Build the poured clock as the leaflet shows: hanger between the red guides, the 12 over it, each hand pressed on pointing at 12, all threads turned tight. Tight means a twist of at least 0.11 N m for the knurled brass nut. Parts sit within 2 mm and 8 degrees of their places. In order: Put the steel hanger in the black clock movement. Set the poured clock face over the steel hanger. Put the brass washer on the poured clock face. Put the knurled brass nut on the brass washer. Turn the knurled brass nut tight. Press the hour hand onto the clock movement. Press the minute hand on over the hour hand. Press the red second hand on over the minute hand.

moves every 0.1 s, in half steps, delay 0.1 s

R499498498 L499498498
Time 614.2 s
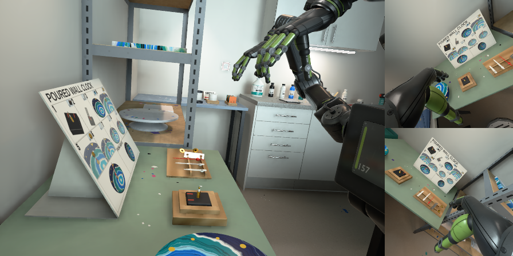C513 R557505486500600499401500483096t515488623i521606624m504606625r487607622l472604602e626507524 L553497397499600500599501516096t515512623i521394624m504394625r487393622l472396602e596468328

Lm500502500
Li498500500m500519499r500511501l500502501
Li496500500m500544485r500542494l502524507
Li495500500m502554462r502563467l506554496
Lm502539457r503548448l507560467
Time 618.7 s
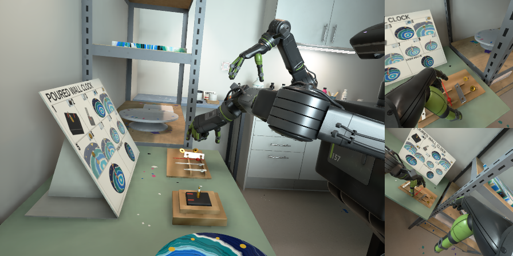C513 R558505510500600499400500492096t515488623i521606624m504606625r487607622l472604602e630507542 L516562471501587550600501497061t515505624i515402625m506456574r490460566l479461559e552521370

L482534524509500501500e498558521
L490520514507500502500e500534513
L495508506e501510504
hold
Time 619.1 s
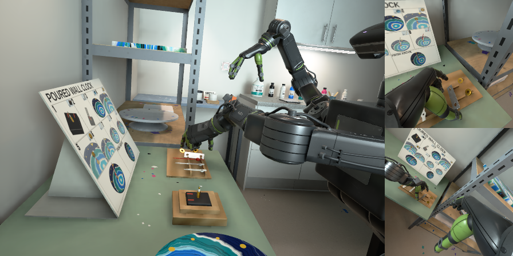C513 R558505510500600499400500492096t515488623i521606624m504606625r487607622l472604602e629507542 L512569476500583555600502496061t515505624i515402625m506456574r490460566l479461559e551528372

L501498498500500500500
hold
hold
hold
hold
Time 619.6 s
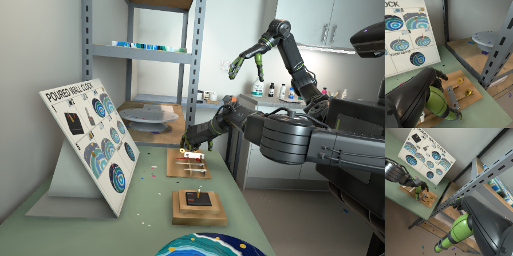C513 R558505510500600499400500492096t515488623i521606624m504606625r487607622l472604602e629507542 L512569476500583555600502496061t515505624i515402625m506456574r490460566l479461559e551528372

hold
L501496498
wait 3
L499504498
L500510500
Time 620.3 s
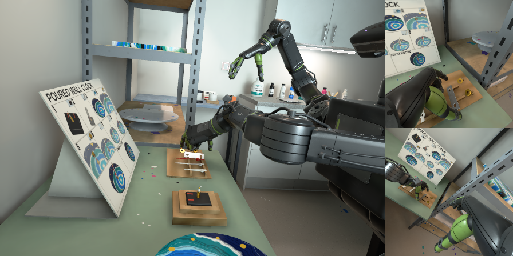C513 R558505510500600499400500492096t515488623i521606624m504606625r487607622l472604602e629507542 L512569476500583555600503497061t515505624i515402625m506456574r490460566l479461559e551528372

L498518501
L499522502
L500524500
L502520499e501520504
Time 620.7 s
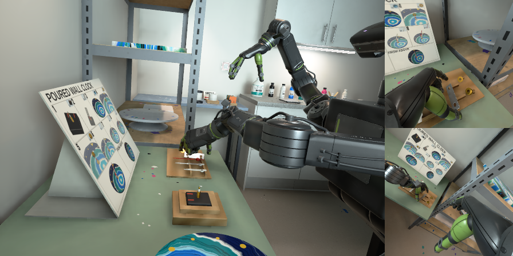C513 R558505510500600499400500492096t515488623i521606624m504606625r487607622l472604602e629507542 L512574476500583555600502496061t515505624i515402625m506456574r490460566l479461559e551532373

L501514498e501526504
L501508498e501520504
Le501514504
hold
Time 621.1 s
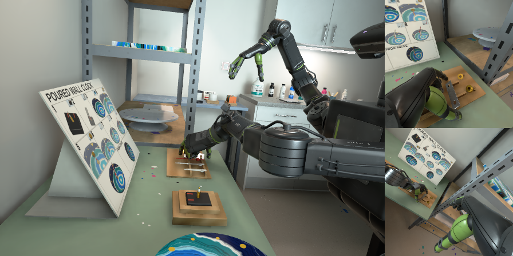C513 R558505510500600499400500492096t515488623i521606624m504606625r487607622l472604602e630507542 L512576476500583555600503496061t515505624i515402625m506456574r490460566l479461559e552536373

hold
Lt500494500i500507500
hold
Lt500494500i500506500
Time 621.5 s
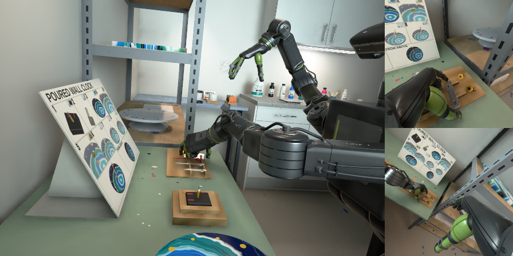C513 R558505510500600499400500492096t515488623i521606624m504606625r487607622l472604602e630507542 L512576476500583555600503497053t515500624i515408625m506456574r490460566l479461559e552536373

Lt500496499i500506494
Lt500494495i500506493
Lt500494493i500503496
Lt500496500i500502501
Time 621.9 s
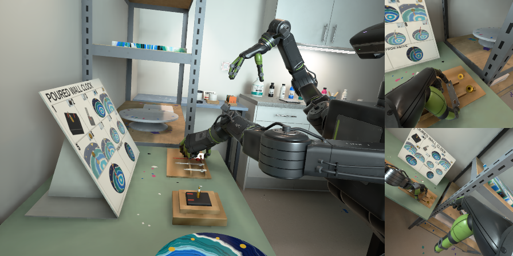C513 R558505510500600499400500492096t515488623i521606624m504606625r487607622l472604602e630507542 L512576476500583555600502497042t516492620i515415619m506456574r490460566l479461559e552536373

Lt500493500i500507499m500500498r500499498l500500498
Lt500497494i500504492m500500501r500499500l501500500
Lt500497490i500497499m500500501r500500501l500500501
L502498499t500498498i500500502l500500501
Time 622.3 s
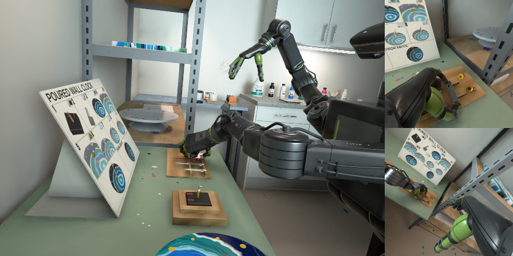C513 R558505510500600499400500492096t515488623i521606624m504606625r487607622l472604602e630507542 L512576476500583555600502497039t516490615i515416616m506456574r490459566l479461559e552536373

Lt500496502i501507499m500500498r500500499l500500499
Lt500493500i501512495m500500497r500500497l501500497
Lt500497492i500499499m500500501r499500500l500500501
Li499496502m500500502r500500501l500500501
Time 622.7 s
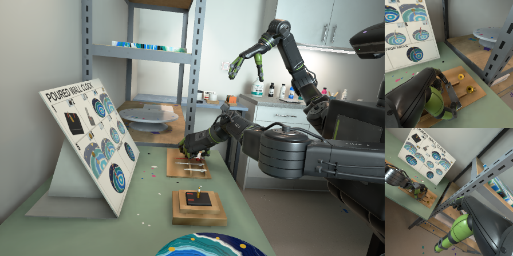C513 R557505510500600499400500492096t515488623i521606624m504606625r487607622l472604602e630507542 L512576476500583555600502497029t516483613i516422615m506456572r490460564l479461558e552536373

Lt500501494i499493503r500500502
Lt501498497
Lt501496498
Lt501495499
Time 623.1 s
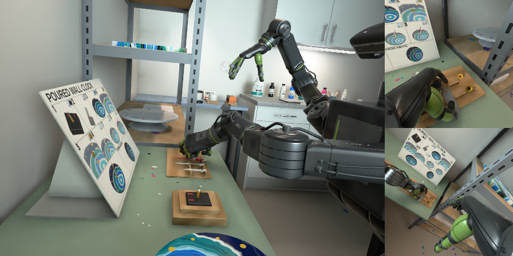C513 R558505510500600499400500492096t515488623i521606624m504606625r487607622l472604602e630507542 L512576476500583555600502497032t516482606i515415618m506456574r490460566l479461559e552536373

Lt500496500
Lt500497500
hold
hold
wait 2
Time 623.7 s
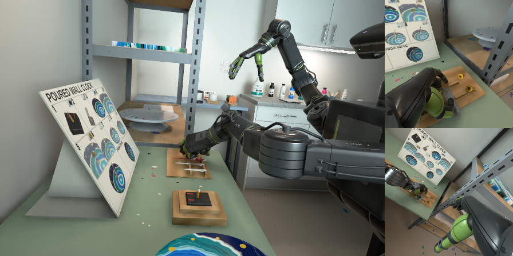C513 R558505510500600499400500492096t515488623i521606624m504606625r487607622l472604602e630507542 L512576476500583555600502497028t516478606i515415618m506456574r490460566l479461559e552536373

Lt500503500i501503500
Lt500501500i501506500m500500498r500500498l500500499
Lt500499500i500504492m500500501r499500500l500500501
Lm500500501r500500501l500500501
Li500501492m500500501r500500501
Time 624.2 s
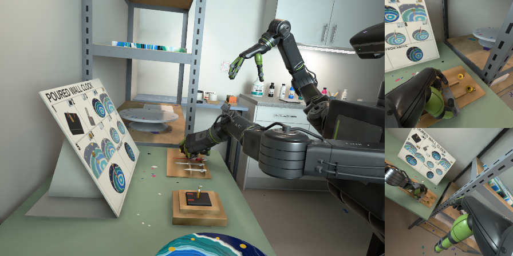C513 R558505510500600499400500492096t515488623i521606624m504606625r487607622l472604602e630507542 L512576476500583555600502497025t516478606i515420611m506456574r490460566l478461560e552536373

Li501504496
Li501505498
Lt500501500
Lt500504500i501505500
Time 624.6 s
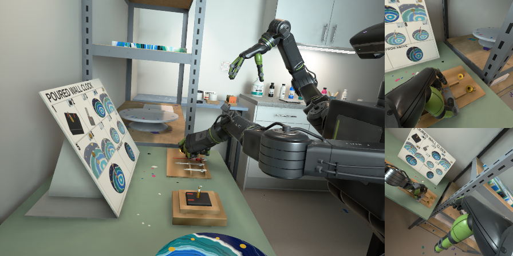C513 R558505510500600499400500492096t515488623i521606624m504606625r487607622l472604602e630507542 L512576476500583555600502497022t516477606i516425608m506456575r490460566l478461560e552536373

Li501505500
Li501505500
Li500505500
Li500505500
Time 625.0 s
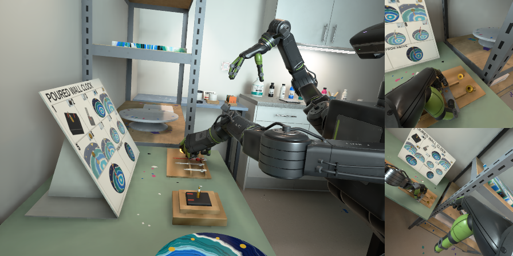C513 R558505510500600499400500492096t515488623i521606624m504606625r487607622l472604602e630507542 L512576476500583555600502497022t516481606i517431608m506456575r490460566l478461560e552536373

Li500505500
Li501505500
Li501505500
Li501505500
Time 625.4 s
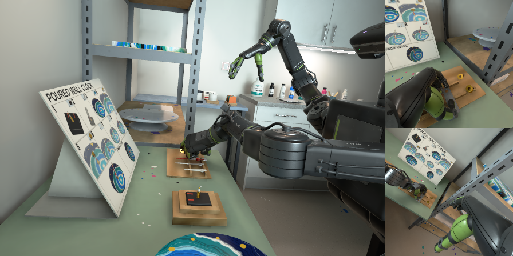C513 R558505510500600499400500492096t515488623i521606624m504606625r487607622l472604602e630507542 L512576476500583555600502497019t516481606i518438608m506456574r490460566l478461560e552536373

Li500505500
Li500505500
Li500505500
Li501505500
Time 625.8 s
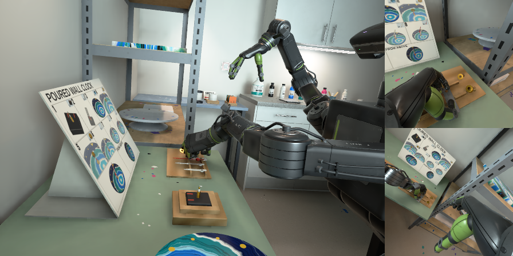C513 R558505510500600499400500492096t515488623i521606624m504606625r487607622l472604602e630507542 L512576476500583555600502497016t516481606i518444608m506456574r490460566l478461560e552536373

Li501505500
Lt500498500i500501499
Lt500495500i500503498m500500498r500500498l501500498
Li500502500m499500500r500500499l501500500
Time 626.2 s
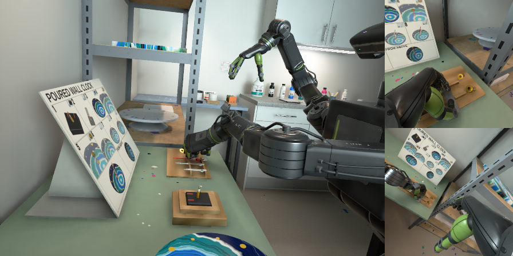C513 R558505510500600499400500492096t515488623i521606624m504606625r487607622l472604602e630507542 L512576476500583555600502497012t516479606i519447607m506456574r490460566l479461559e552536373

Lt501495500m500500501r500500501
Lt501495500m500500501r500500501l500500501
Lt501495500
Lt500495500
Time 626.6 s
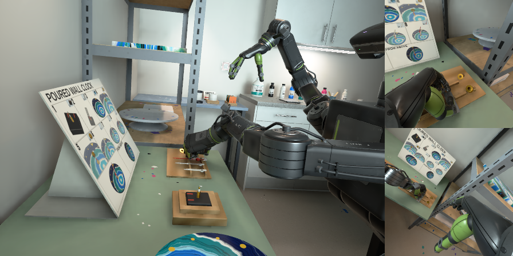C513 R558505510500600499400500492096t515488623i521606624m504606625r487607622l472604602e630507542 L512576476500583555600502497005t517472606i519449608m506457574r490460566l479461560e552536373

Lt500495500
Lt500495500
Lt500501500i498489500
L501492496t499513501i497478500
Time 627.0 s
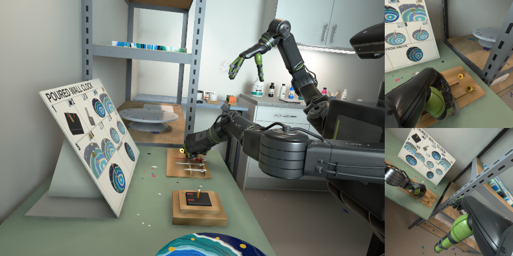C513 R558505510500600499400500492096t515488623i521606624m504606625r487607622l472604602e630507542 L512576476500583555600502497001t517467606i519446608m506457574r490460566l479461560e552536373

L501486491498502501500t498518506i496469509
L504478484496506501500t499520514i496467517
L504472480496510501500t499528515i499468512
L506472473492518502500t501527509
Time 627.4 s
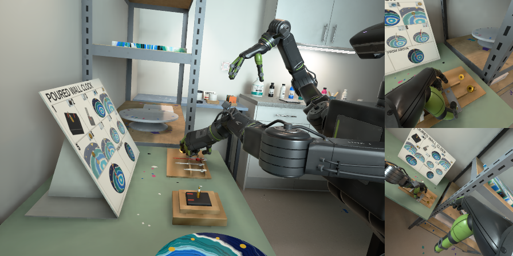C513 R558505510500600499400500492096t515488623i521606624m504606625r487607622l472604602e630507542 L512572474502585553600503493050t516494622i514402624m506457574r490460566l479461560e551534370

L509476468489526505500t500517502
L508480464487530506500t499507499
L510482464487532506500
L510484464485534507500e499476469
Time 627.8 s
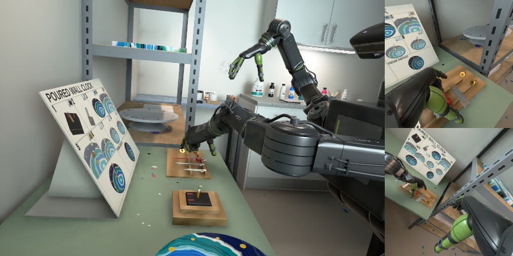C513 R558505510500600499400500492096t515488623i521606624m504606625r487607622l472604602e630507542 L514569466508589544596505472071t515512623i515395624m506457574r490460566l479461560e550530362

L512484465485536507500e500472473
L512484463485534505500e501480475
L512486463485534505500
L510488464485534507500
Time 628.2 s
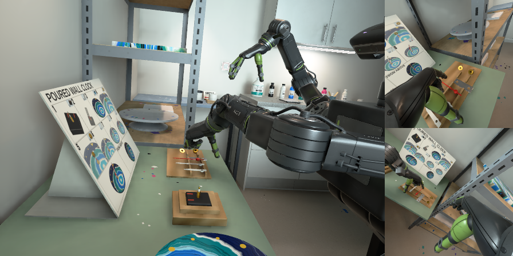C513 R558505510500600499400500492096t515488623i521606624m504606625r487607622l472604602e630507542 L517566458514594531585505448072t515512623i515395624m506457574r490460566l479461560e550525356

L510490465485534507500
L512492465485534507500
L512494465485534507500
L512496465485534507500
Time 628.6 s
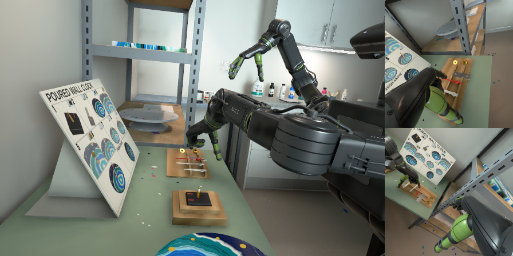C513 R558505510500600499400500492096t515488623i521606624m504606625r487607622l472604602e630507542 L519565451515598516569502428072t515512623i515395624m506457574r490460566l479461560e550525352

L512498463485534505500
L514498464485534505500
L512496465485534507500
L512496465485534507500e501490496
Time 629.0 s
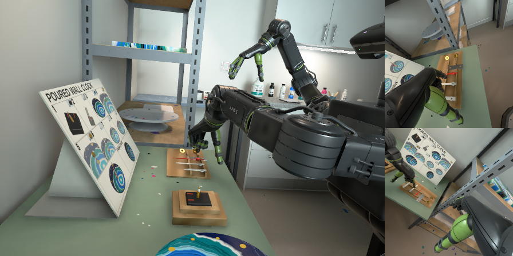C513 R558505510500600499400500492096t515488623i521606624m504606625r487607622l472604602e630507542 L522565443513599501549495413072t515512623i515395624m506457574r490460566l479461560e551525349

L514496464485534505500
L514498464485534505500
L514498464485534507500
L511496467487530506500
